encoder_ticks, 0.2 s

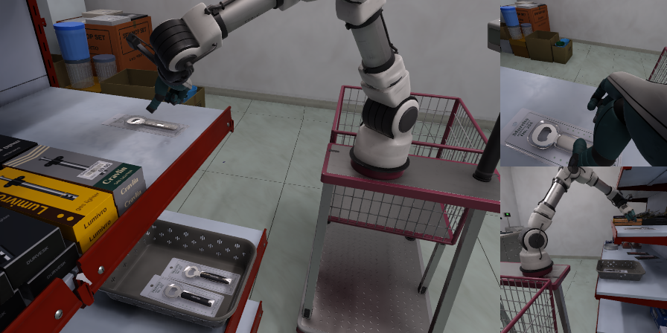R joints 41 30 -9 85 138 -77 -24, 574 -656 452, 1 -50 -87, -100 0 -1, 30, tips 15 16 107, 16 79 108, 6 43 74, -10 40 66. Camera 1274 -229 768, -82 -23 -52, -28 96 2
2510,2384,1947,3018,3617,1173,1774,30,15,16,107,16,79,108,6,43,74,-10,40,66

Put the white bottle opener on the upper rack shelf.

2482,2310,1946,3109,3590,1184,1807,31,15,15,107,16,79,107,6,43,74,-10,40,66
